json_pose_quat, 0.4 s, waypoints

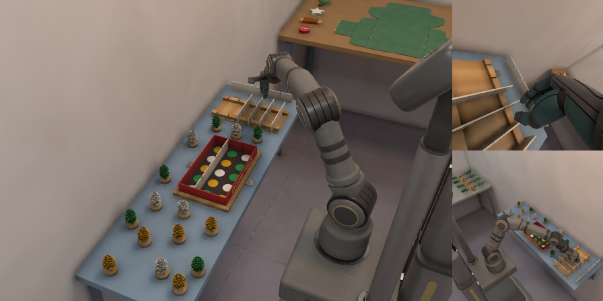R 438 -384 84, 6 -5 -100, 48 -87 7, 16, tips 13 25 104, 18 54 106, 4 54 105. Base. Camera 13 876 966, 31 -69 -65, -91 -41 0
{"arm": {"position": [0.438, -0.384, 0.084], "rotation": [0.033, 0.968, 0.248, 0.021], "gripper": 0.016, "thumb": [0.013, 0.025, 0.104], "index": [0.018, 0.054, 0.106], "middle": [0.004, 0.054, 0.105]}, "base": [0.000, 0.000, 0.000]}

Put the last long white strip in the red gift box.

{"arm": {"position": [0.426, -0.482, 0.075], "rotation": [0.031, 0.999, 0.013, 0.001], "index": [0.018, 0.054, 0.105]}}
